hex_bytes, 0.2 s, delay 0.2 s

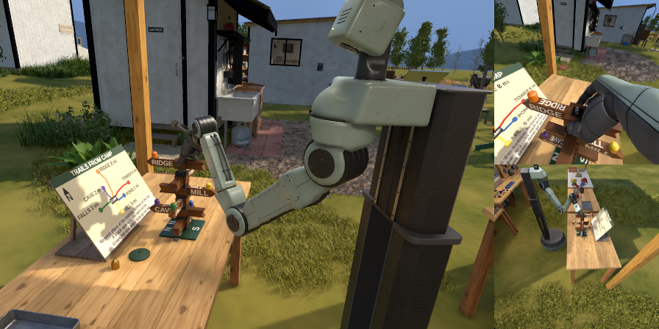R -251 418 1204, -50 86 10, 13 -4 99, 21, tips 19 33 147, 19 93 149, 8 54 76, -14 52 67. Base. Camera 740, 2 33 94, 100 -5 0

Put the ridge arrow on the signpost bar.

7DC7F882D800800800F1D800800800800800800800800800800800800800800800
